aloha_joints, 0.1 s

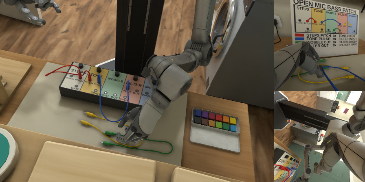R joints 7 65 2 125 145 -86 -144, 382 -231 972, 24 90 -35, -97 26 1, 39, tips 13 13 128, 16 89 130, 6 47 80, -11 44 72. L joints 16 12 -19 109 24 -64 48, 642 71 800, 8 -65 -76, -100 -7 -5, 9, tips 17 -33 122, 18 -69 123, 7 -47 80, -11 -43 72. Torso joints 677. Base. Camera 1006 137 1466, -62 -5 -78, -20 98 10
[0.285, 0.206, -0.340, 1.905, 0.412, -1.113, 0.833, 0.08, 0.017, -0.033, 0.122, 0.018, -0.069, 0.123, 0.007, -0.047, 0.080, -0.011, -0.043, 0.072, 0.117, 1.143, 0.027, 2.181, 2.527, -1.496, -2.521, 0.37, 0.013, 0.013, 0.128, 0.016, 0.089, 0.130, 0.006, 0.047, 0.080, -0.011, 0.044, 0.072, 0.677, 0.000, 0.000, 0.000]

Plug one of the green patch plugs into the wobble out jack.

[0.292, 0.224, -0.396, 1.884, 0.378, -1.080, 0.894, 0.04, 0.017, -0.038, 0.121, 0.018, -0.064, 0.122, 0.007, -0.047, 0.078, -0.011, -0.043, 0.070, 0.117, 1.143, 0.027, 2.181, 2.528, -1.496, -2.521, 0.37, 0.013, 0.013, 0.128, 0.016, 0.089, 0.130, 0.006, 0.047, 0.080, -0.011, 0.044, 0.072, 0.676, 0.000, 0.000, 0.000]
